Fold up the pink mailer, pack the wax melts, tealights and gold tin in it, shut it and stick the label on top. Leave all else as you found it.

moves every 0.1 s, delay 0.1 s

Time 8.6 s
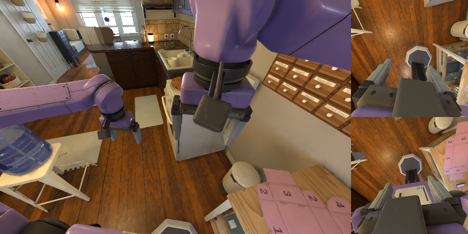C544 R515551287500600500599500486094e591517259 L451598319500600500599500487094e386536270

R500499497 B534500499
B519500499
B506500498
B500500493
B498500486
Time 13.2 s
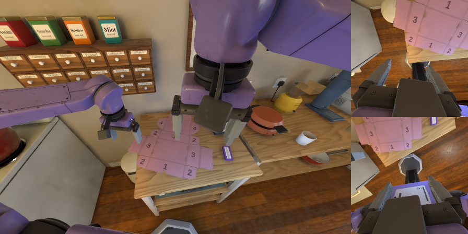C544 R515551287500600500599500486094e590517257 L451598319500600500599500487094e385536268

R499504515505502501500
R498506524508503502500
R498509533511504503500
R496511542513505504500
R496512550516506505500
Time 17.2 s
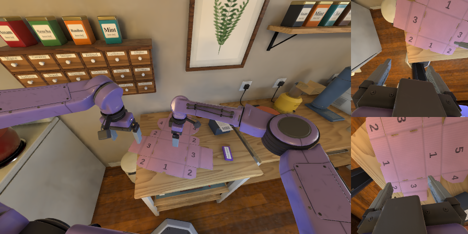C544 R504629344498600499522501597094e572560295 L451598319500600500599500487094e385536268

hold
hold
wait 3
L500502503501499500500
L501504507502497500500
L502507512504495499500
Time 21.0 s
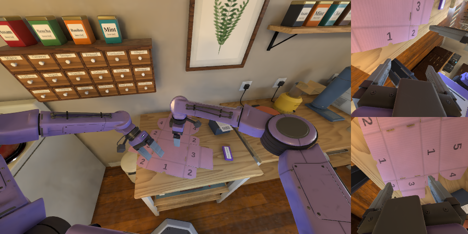C544 R505629345500600500522500597094e571560295 L476626315559572463569431477094e388549285

L454511514511501529500e490507492
L455507520513498528500e492506493
L458504525515495525500e493505493
L462500527516493523500e493506493
L466497526515493519500e494506494
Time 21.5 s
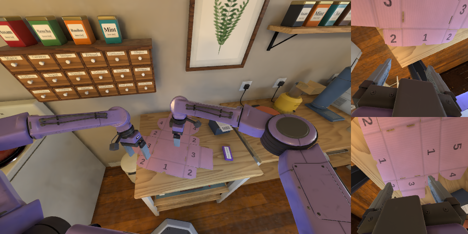C544 R505629345500600500522500598094e571560295 L454632322520596478591474469094e383553281

L471495524514493516500e495505495
L476494521512494513500e496503496
L481494517511494510500e497504497
L487494513508496507500e498502498
L492496508505497504500e499502499
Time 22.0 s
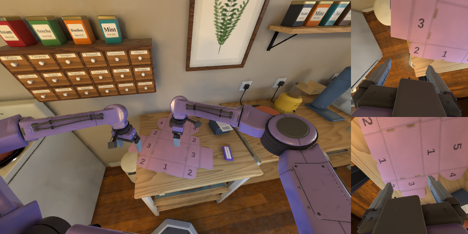C544 R505629345500600500522500598094e571560295 L443630331500600498597500476094e381555279

hold
hold
L500500500
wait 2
R500521500 L500522499
R500542500500500500483 L500543500500500501460
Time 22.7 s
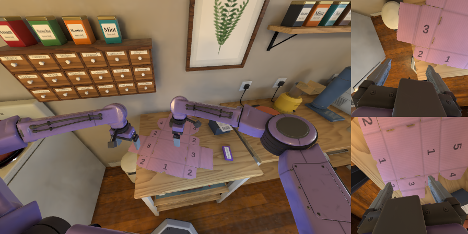C544 R505629345500600500522500598094e571560295 L441629332497600501597503478094e381555279

R500560500e496531505 L499561499500501501460
R499562501500500500467e495533504 L499563501500501501460
R500562500e494535503 L500564500500500500460e509518519
R499558499e492532502 L500561499500500500460e511519520
R500544498e493526501 L500547499501500499476
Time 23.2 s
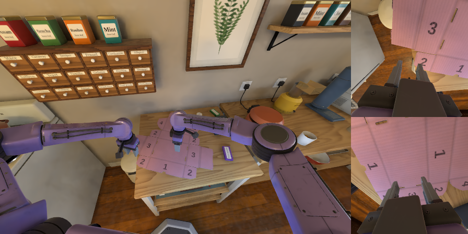C544 R505654345500600499522500598060e568575297 L441655332496600500597504477013e385562287

R500528499 L500530499
R500514500 L500513500
R500509499 L500505499
R500508499
hold
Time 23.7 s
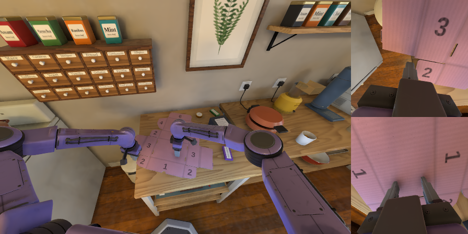C543 R505663346500600500522500597059e567579298 L441664333497600502597504477000e386564290

hold
L506503498
R500507499 L511501497
L512500497
L508499499
L504497501
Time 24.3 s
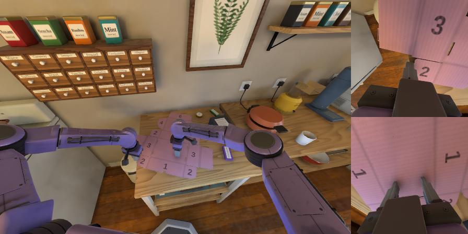C544 R505663346500600500522500598059e567578298 L443664332496600502597504477000e388564291

L503493501
L505487501
L507482500499500497500
L511477499499500496500
L516474498499500494500
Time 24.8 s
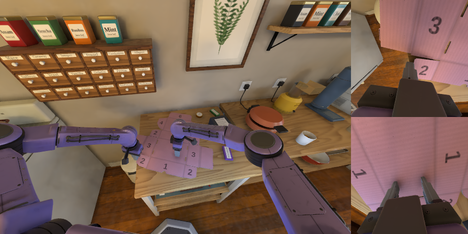C543 R505663346500600500522500598059e567578298 L444659332497600501597503477000e387561290

L523474497499500494500e498494496
L530476495498500493500e501495500
L536483494498500492500
L540491493498500491500
L541502493498500490500
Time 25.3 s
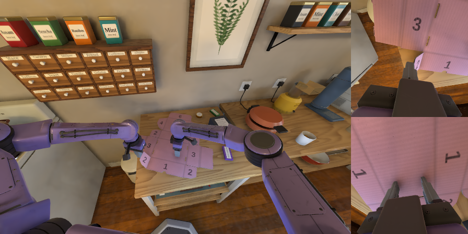C543 R505664346500600500522500598059e567579298 L454649330506600499597494477000e388559290

L539509493498500489500
L534519493497500487500
L527526494497500486500e503521508
L518529497497500487500e498524504
L510528498498500490500e497522502
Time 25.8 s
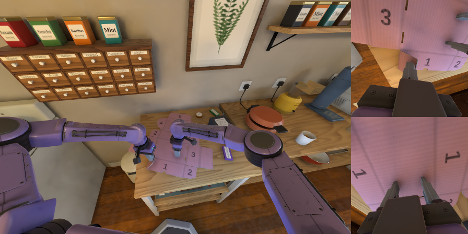C544 R505663345500600500522500598059e566579298 L470655326523597495595477478000e391564295

L505523500499500494500
L502517500
L500510501
L500505505
L502500520500500503500
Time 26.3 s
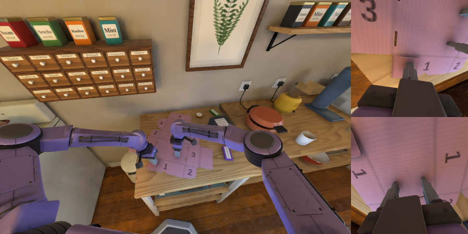C543 R505664346500600500522500598059e567579298 L472662326530595494593470478000e392568296

L503495540501500506500
L494493561503500509500e527494520
L481494567503500511500e523497516
L469494568503500512500e521500514
L465495568503500513500e524502515
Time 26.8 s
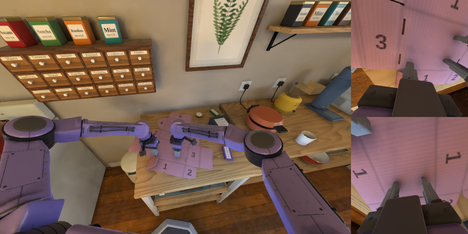C544 R504663345500600500522500598058e566578298 L468660345519598496595481477000e401566303

L465495569503500513500e527505516
L467498569503500513500
L470505567503500512500
L476513561503500510500
L485519542
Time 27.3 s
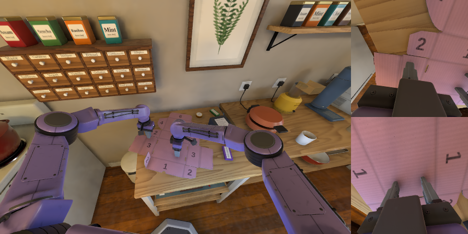C543 R505663345500600500522500598058e567578298 L456658372502600499597498477000e412569309

L494518521
L504513505501500501500
L509506499
L510502499
L507500500
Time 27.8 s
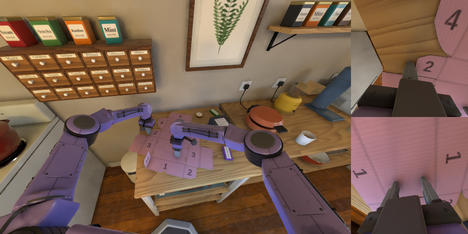C543 R505663345500600500522500598058e567579298 L454664382497600501597504477000e422575313

L502497501
L502494501
L503488501
L506484501499500498500e494494497
L510478499499500496500
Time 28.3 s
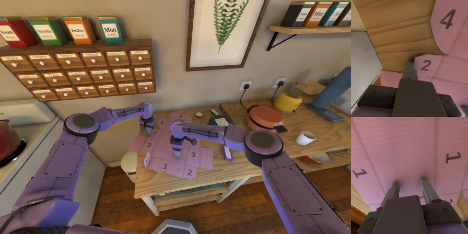C543 R505663345500600500522500597059e567578298 L455662381496600501597504477000e423574313

R500507500500500500500 L515476498499500494500
L522474496498500494500
L529477495498500493500
L535483493498500493500
L540491492498500491500
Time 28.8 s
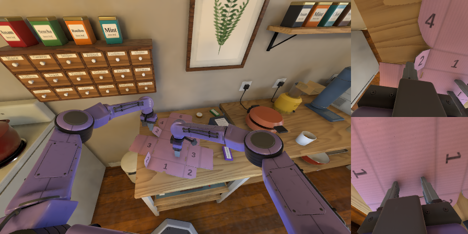C543 R505664346500600500523499597059e567579298 L463650380503600499597497477000e421568312

L541503492498500490500
L539510493497500489500e508511503
L533520493497500488500e505519503
L528526495497500487500e503526503
L519530497497500488500
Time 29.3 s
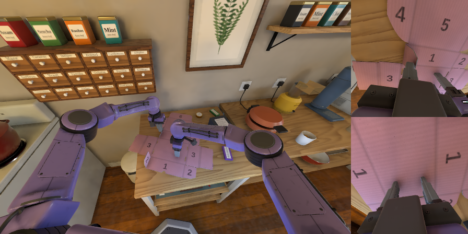C544 R505664345500600500522500597059e567579298 L479653376519598495595481477000e424573313

L511529498498500490500
L504524500499500494500
L501517501
L500510501
L499505498
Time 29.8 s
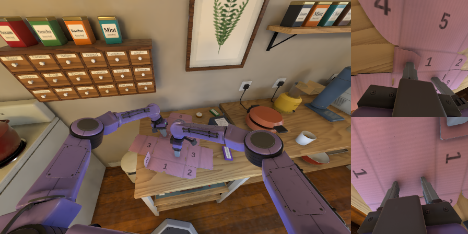C543 R505664346500600500522500597059e567579298 L483662375530595494593470478000e425580313

L495500484500500503500
R500505500 L490495467501503506500
R500495501 L487493460503517507500
R502485502500503500500 L488491469506534506510e479488493
R516483506500519499500 L491493478507546505508
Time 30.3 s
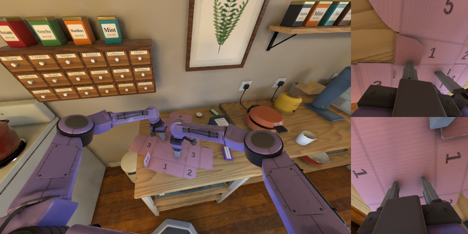C544 R505663345500600500522500597060e567577298 L480660365524597494591476467000e416572310

R532487511500537499494e519486498 L493494481507551505518
R545495514500551499500 L496496482508551506500
R548497515501555499484 L498499483508551506520
R548497515501555498500e519486496 L502502484508551506500e500501500
R546497516501555498487e517488496 L504505485507551505512e502504500
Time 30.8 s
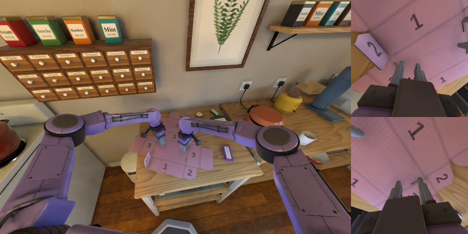C544 R520658350502600500575499567042e576570296 L478658356510599493543490411030e414572309

R546497515501555499500e516490496 L507507486507550505500e502506502
R546499516501554499488e513494497 L508509487507547505512e503506503
R543507519500548499500 L507511491506533504500
R536515521500539499490 L504513495503517502506
R523520516500525499500 L501513499
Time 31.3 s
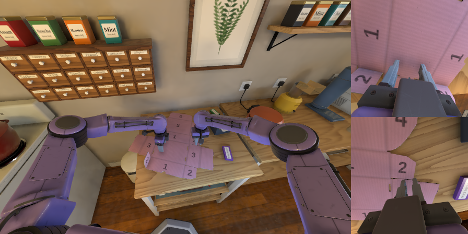C544 R538658356503600499600497499017e581568295 L480661351500600500481500402054e415574310

R510518509501512499495 L499510501
R501512502 L499507501
hold
R500502501500499500500
hold
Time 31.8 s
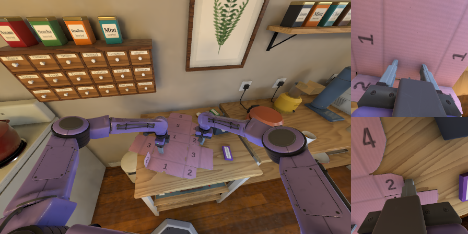C543 R544664361504600499597496477000e579572296 L481664351500600500476500403061e416575311

hold
R496502502
R492501502
R491501502
R494499502
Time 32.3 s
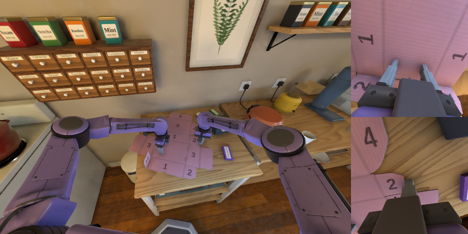C543 R543664361504600499597496477000e577573296 L481664351500600500476500403061e415575311

R496497502
R496493502500500501500
R495488502500500502500
R493483502500500503500
R488478503501500504500e505491499
